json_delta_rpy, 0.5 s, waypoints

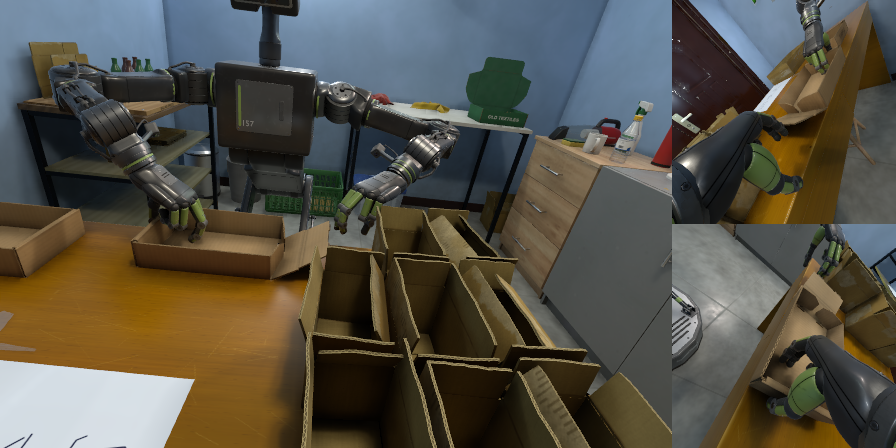R 531 -91 20, 1 -9 -100, 5 100 -9, 56, tips 15 10 124, 23 81 125, 6 82 125, -10 40 66, -21 39 60. L 496 266 50, 24 -26 -94, -63 69 -35, 66, tips 15 -6 125, 24 -87 125, 6 -87 125, -10 -40 66, -21 -39 60. Base. Camera 1134 191 384, -89 5 -46, 0 99 11

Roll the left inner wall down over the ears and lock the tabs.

{"right": {"position": {"x": -0.9, "y": -2.3, "z": -9.3}, "rotation": {"roll": -1.1, "pitch": 0.1, "yaw": 0.1}, "grip": 0.63, "thumb": {"thumb_x": 0.2, "thumb_y": -0.3, "thumb_z": -0.1}, "index": {"index_x": 1.0, "index_y": 6.1, "index_z": 1.2}, "middle": {"middle_x": 0.0, "middle_y": 3.0, "middle_z": 0.9}, "little": {"little_x": -0.2, "little_y": 0.0, "little_z": -0.3}}, "left": {"position": {"x": 1.1, "y": -1.2, "z": -3.1}, "rotation": {"roll": -0.2, "pitch": -0.1, "yaw": 0.1}, "thumb": {"thumb_x": 0.1, "thumb_y": 0.2, "thumb_z": 0.0}, "index": {"index_x": 0.0, "index_y": -0.2, "index_z": 0.0}, "middle": {"middle_x": 0.1, "middle_y": 0.2, "middle_z": 0.1}, "ring": {"ring_x": 0.0, "ring_y": 0.0, "ring_z": 0.1}, "little": {"little_x": 0.2, "little_y": 0.0, "little_z": 0.1}}}
